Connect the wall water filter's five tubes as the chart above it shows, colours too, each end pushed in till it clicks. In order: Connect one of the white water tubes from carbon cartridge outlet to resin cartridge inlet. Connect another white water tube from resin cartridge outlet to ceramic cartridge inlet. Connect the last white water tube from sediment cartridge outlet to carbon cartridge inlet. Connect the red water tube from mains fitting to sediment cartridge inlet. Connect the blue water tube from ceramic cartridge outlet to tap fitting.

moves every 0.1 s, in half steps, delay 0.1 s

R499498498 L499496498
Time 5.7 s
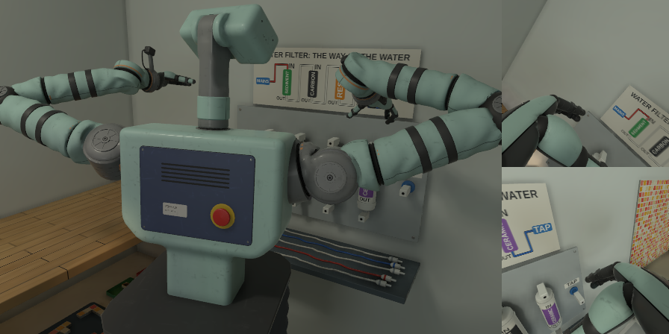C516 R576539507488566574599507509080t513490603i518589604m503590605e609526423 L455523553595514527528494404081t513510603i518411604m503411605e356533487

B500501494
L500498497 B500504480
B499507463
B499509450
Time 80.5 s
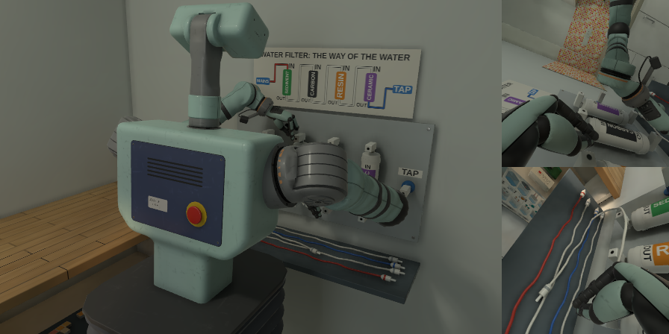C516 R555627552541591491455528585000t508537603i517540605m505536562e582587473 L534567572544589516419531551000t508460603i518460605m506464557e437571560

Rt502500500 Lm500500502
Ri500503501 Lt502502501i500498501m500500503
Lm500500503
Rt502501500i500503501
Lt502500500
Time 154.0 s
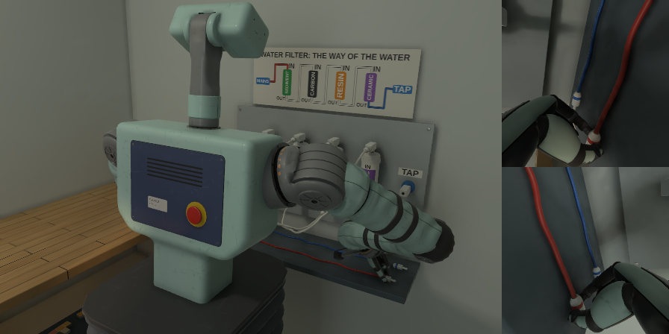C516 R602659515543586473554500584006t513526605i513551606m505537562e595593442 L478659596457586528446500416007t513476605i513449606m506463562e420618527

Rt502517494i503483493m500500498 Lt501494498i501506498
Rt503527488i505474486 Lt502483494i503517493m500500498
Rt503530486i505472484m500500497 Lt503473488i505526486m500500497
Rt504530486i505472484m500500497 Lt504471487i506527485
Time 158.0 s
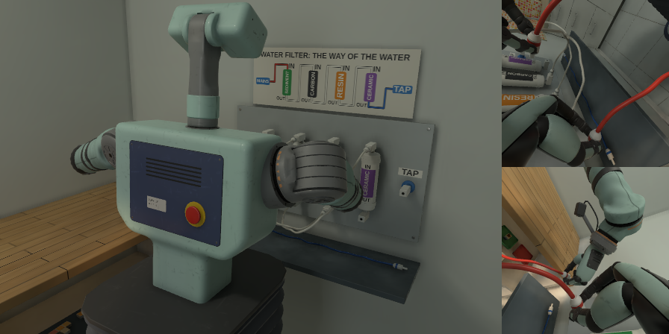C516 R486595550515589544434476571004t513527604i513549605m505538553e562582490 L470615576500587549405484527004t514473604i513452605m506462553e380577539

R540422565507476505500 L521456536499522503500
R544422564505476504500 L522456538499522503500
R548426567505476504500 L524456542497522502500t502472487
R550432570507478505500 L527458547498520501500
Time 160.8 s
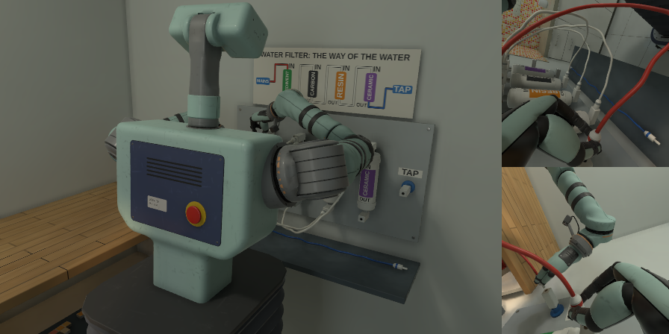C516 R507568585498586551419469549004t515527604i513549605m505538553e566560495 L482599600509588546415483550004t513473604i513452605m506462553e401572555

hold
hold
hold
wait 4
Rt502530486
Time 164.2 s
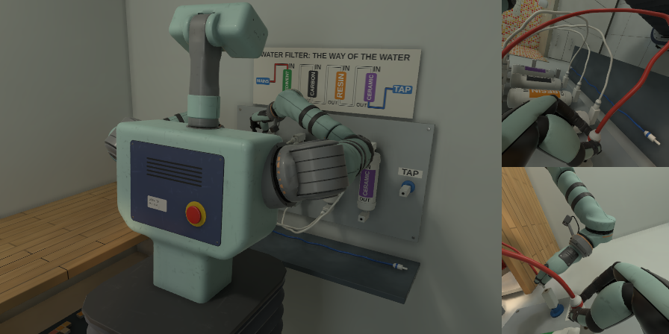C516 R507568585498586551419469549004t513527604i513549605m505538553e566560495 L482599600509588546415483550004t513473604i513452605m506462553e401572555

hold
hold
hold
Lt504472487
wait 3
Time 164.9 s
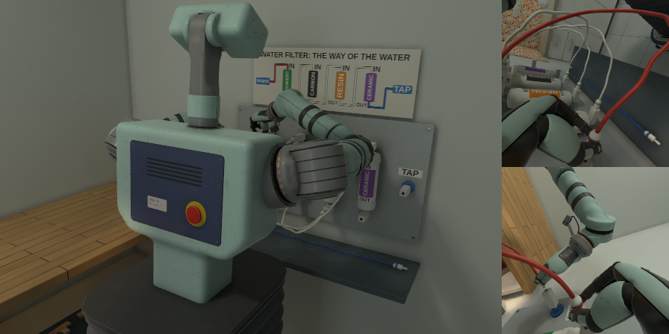C516 R507568585498586551419469549004t512527604i513549605m505538553e566560495 L482599600509588546415483550004t513473604i513452605m506462553e401572555

hold
hold
hold
hold
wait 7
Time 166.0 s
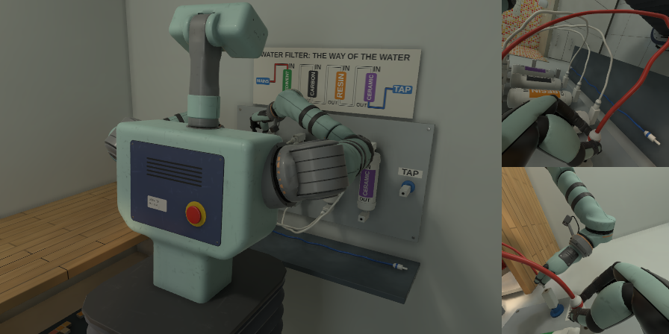C516 R507568585498586551419469549004t512527604i513549605m505538553e566560495 L482599600509588546415483550004t513473604i513452605m506462553e401572555

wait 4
Rt506530485i506473486
hold
hold
hold
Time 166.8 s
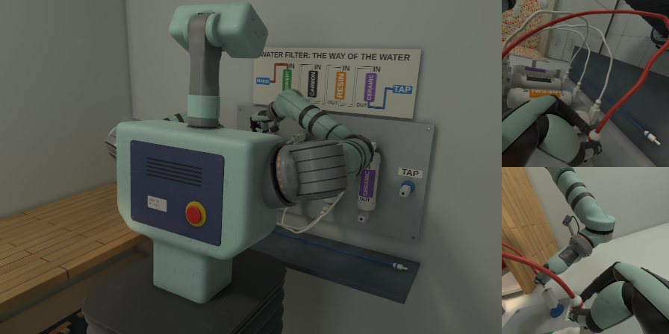C516 R507568585498586551419469549004t513527604i513549605m505538553e566560495 L482599600509588546415483550004t513473604i513452605m506462553e401572555

hold
hold
hold
hold
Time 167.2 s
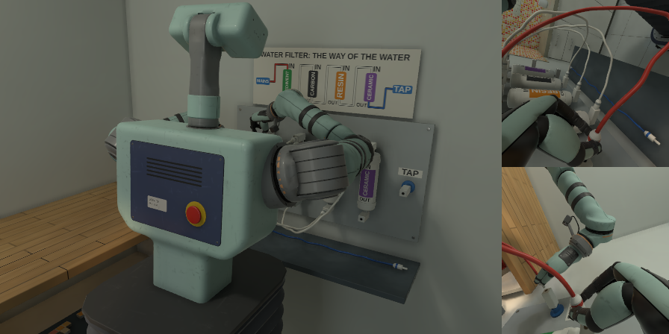C516 R507568585498586551419469549003t514528604i513550605m505538553e566560495 L482599600509588546415483550004t513473604i513452605m506462553e401572555

hold
hold
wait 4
Rt503529486i506471485
hold
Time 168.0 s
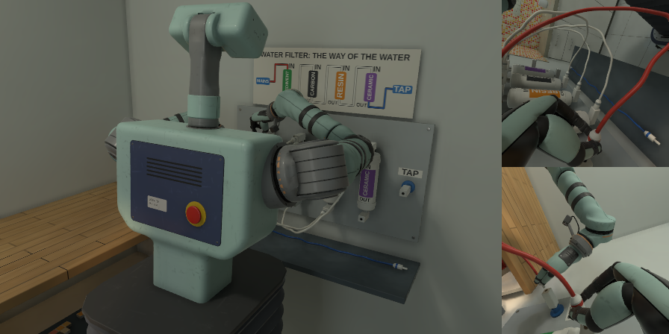C516 R507568585498586551419469549003t514528604i513550606m505538553e566560495 L482599600509588546415483550004t513473604i513452605m506462553e401572555

hold
hold
hold
hold
hold
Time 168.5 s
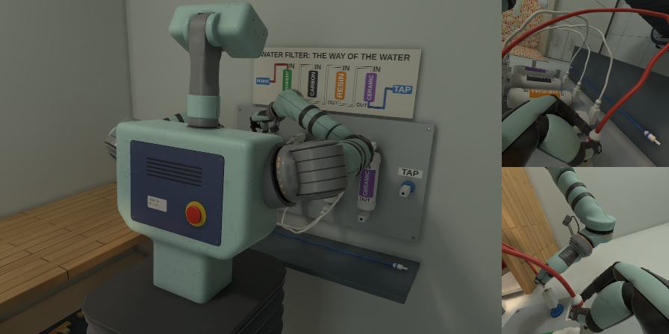C516 R507568585498586551419469549003t513528604i513550606m505538553e566560495 L482599600509588546415483550004t513473604i513452605m506462553e401572555

hold
hold
hold
hold
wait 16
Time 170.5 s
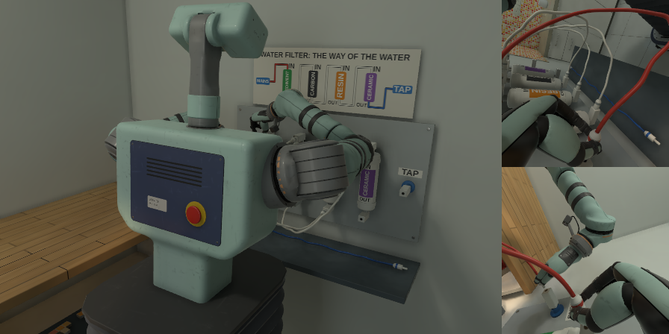C516 R507568585498586551419469549003t513528604i513550606m505538553e566560495 L482599600509588546415483550004t513473604i513452605m506462553e401572555

Ri506471483
hold
hold
hold
hold
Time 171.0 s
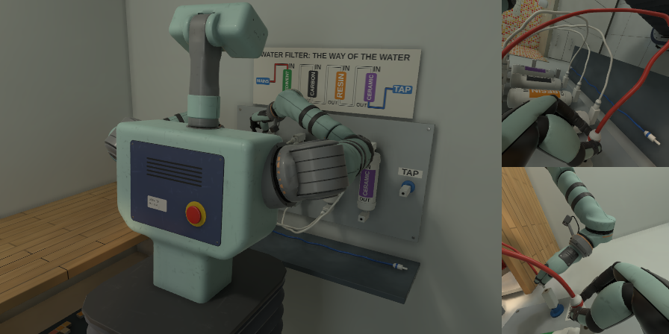C516 R507568585498586551419469549003t513528604i514550605m505538553e566560495 L482599600509588546415483550004t513473604i513452605m506462553e401572555

hold
hold
hold
hold
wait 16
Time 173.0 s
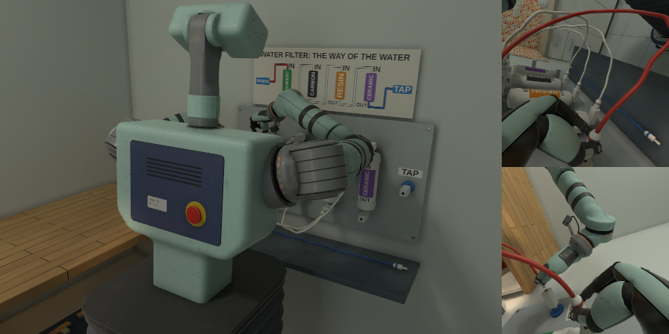C516 R507568585498586551419469549003t512528604i514549605m505538553e566560495 L482599600509588546415483550004t513473604i513452605m506462553e401572555

hold
hold
Rt506529486i506471484
hold
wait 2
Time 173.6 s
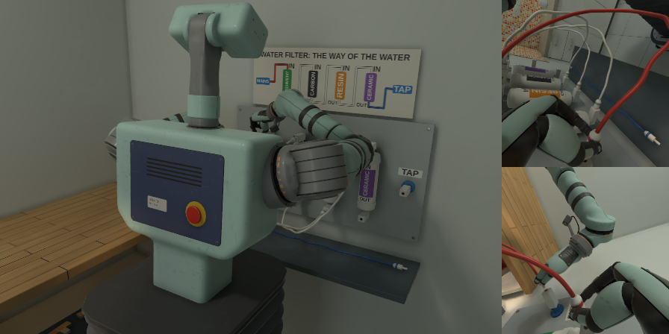C516 R507568585498586551419469549003t514528604i513549605m505538553e566560495 L482599600509588546415483550004t513473604i513452605m506462553e401572555

hold
hold
hold
hold
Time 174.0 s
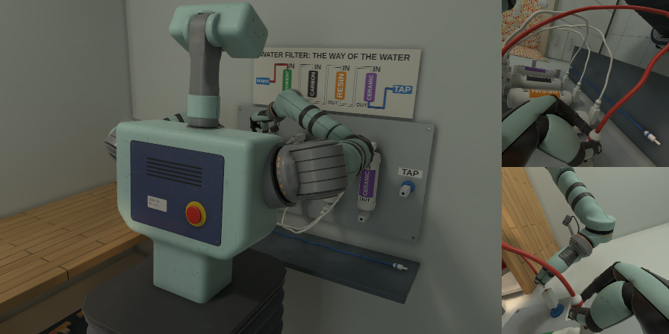C516 R507568585498586551419469549003t514528604i513549605m505538553e566560495 L482599600509588546415483550004t513473604i513452605m506462553e401572555

hold
hold
Lt505472488
hold
hold
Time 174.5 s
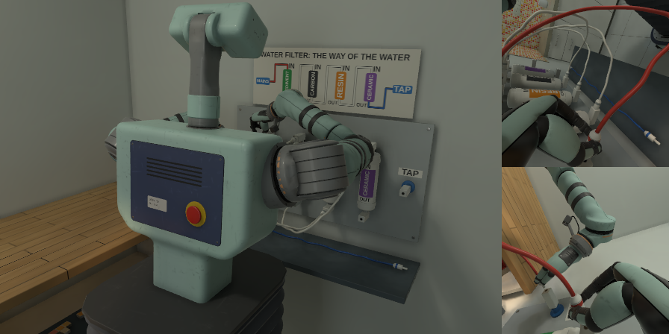C516 R507568585498586551419469549003t515528604i513549605m505538553e566560495 L482599600509588546415483550004t514473604i513452605m506462553e401572555

Rt502529486
hold
hold
hold
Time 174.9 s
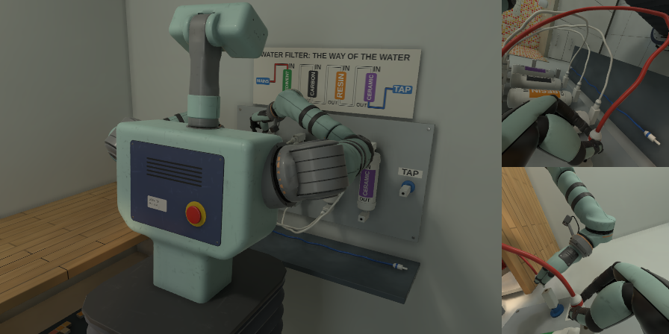C516 R507568585498586551419469549003t514528604i513549605m505538553e566560495 L482599600509588546415483550004t515473604i513452605m506462553e401572555

hold
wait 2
Lt502472487i506528484
hold
hold
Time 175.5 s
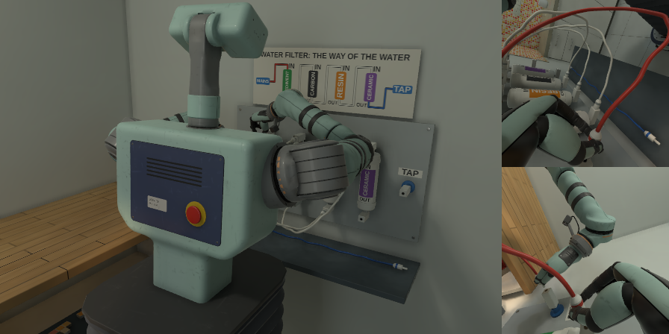C516 R507568585498586551419469549003t514528604i513549605m505538553e566560495 L482599600509588546415483550004t515473604i513452605m506462553e401572555

hold
hold
hold
hold
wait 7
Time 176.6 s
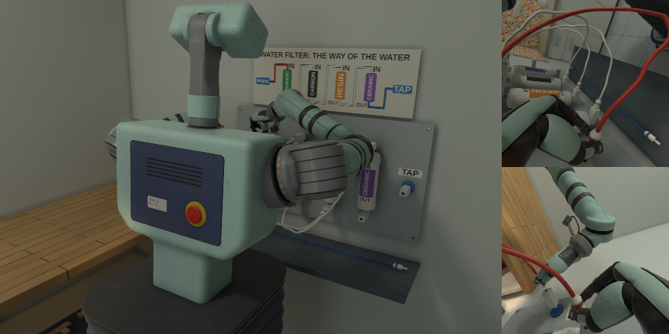C516 R507568585498586551419469549003t513528604i513549605m505538553e566560495 L482599600509588546415483550004t515473604i513452605m506462553e401572555

hold
Lt501472487
hold
hold
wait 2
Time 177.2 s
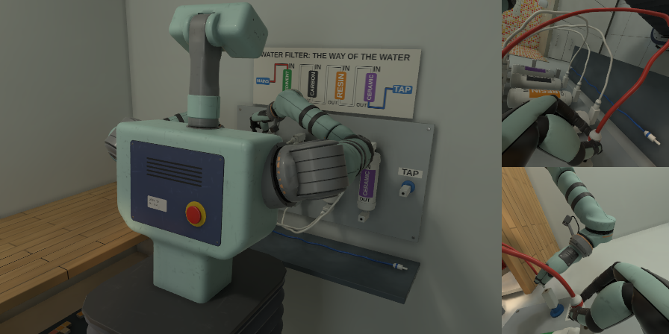C516 R507568585498586551419469549003t513528604i513549605m505538553e566560495 L482599600509588546415483550004t513473604i513452605m506462553e401572555

hold
hold
hold
hold
hold
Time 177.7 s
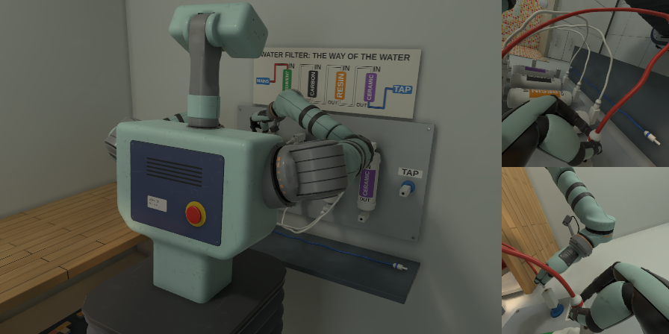C516 R507568585498586551419469549003t513528604i513549605m505538553e566560495 L482599600509588546415483550004t513473604i513452605m506462553e401572555

hold
hold
hold
hold
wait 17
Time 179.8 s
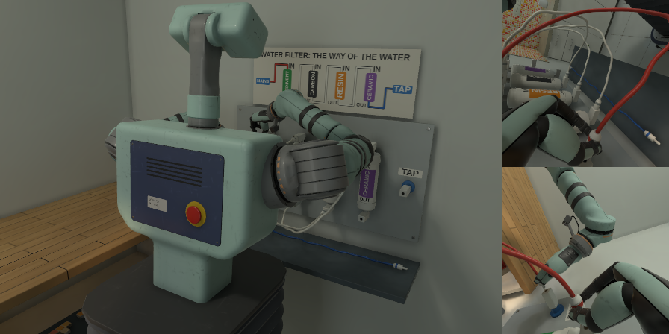C516 R507568585498586551419469549003t513528604i513549605m505538553e566560495 L482599600509588546415483550004t513473604i513452605m506462553e401572555

hold
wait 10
R503496501 L504496500
R507498505 L506496503
R509498508 L507496505
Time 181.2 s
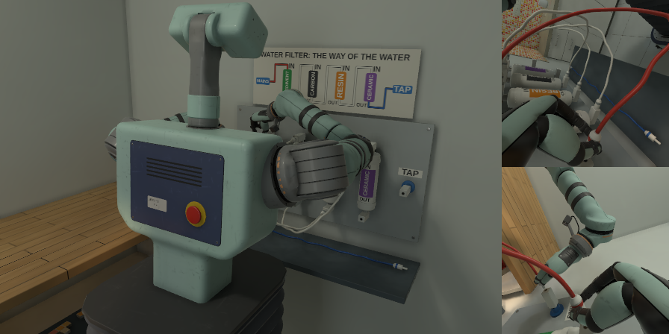C516 R507568585498586551419469549003t513528604i513549605m505538553e566560495 L483599600509588546415483550004t513473604i513452605m506462553e402572555

R508498509 L507496505
R507496508 L507496508
R507496508 L508496509
R507496508 L508496509
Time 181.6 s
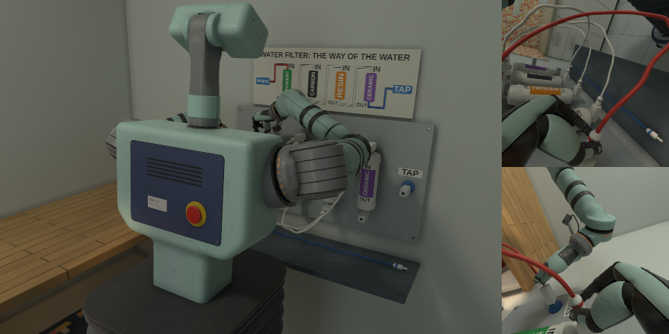C516 R509568588498586551419469549003t513528604i513549605m505538553e564560496 L484599602509589546415483550004t514473604i513452605m506462553e405572556

R508496507 L508496509
R508498507
hold
L504500502
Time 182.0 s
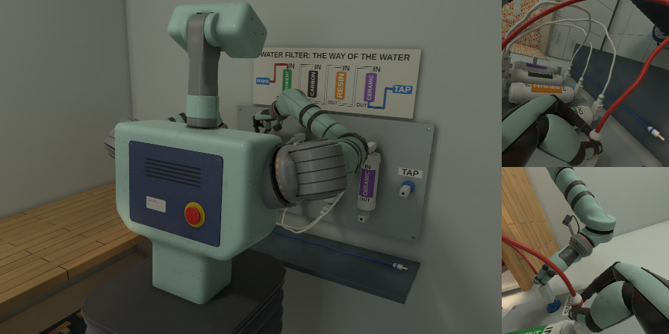C516 R509568589498586551418469549003t515528604i513549605m505538553e563559496 L485598603509588546415483550004t514473604i513452605m506462553e406572556

Rt501528487
hold
hold
hold
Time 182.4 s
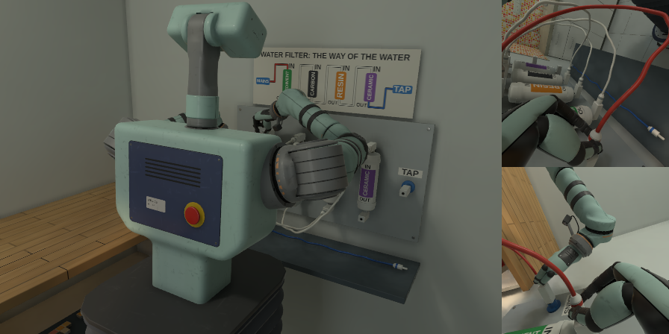C516 R509568589498586551418469549003t515528604i513549605m505538553e563560496 L485598603509588546415483550004t514473604i513452605m506462553e407572556

hold
hold
hold
hold
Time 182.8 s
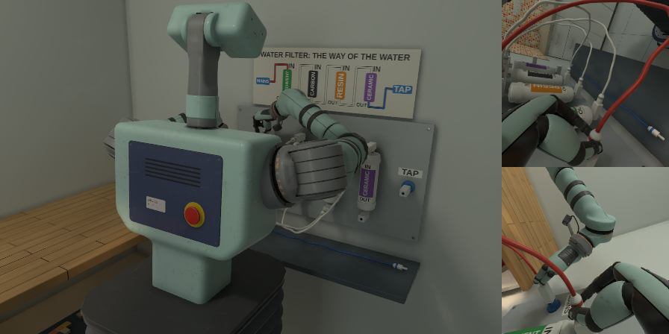C516 R509568589498586551418469549003t515528604i513549605m505538553e563560496 L485598603509588546415483550004t514473604i513452605m506462553e407572556

hold
hold
hold
hold
hold
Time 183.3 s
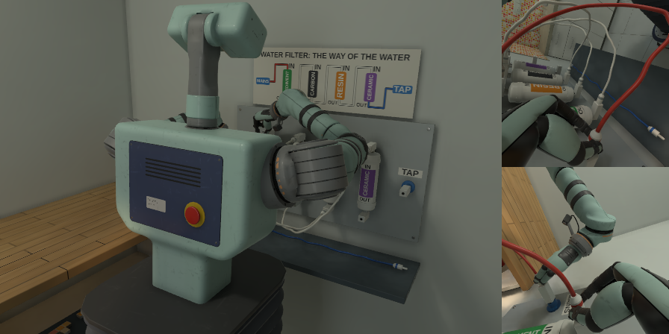C516 R509568589498586551419469549003t514528604i513549605m505538553e563560496 L485599603509588546415483550004t514473604i513452605m506462553e407572556

hold
Rt500529487
hold
hold
hold
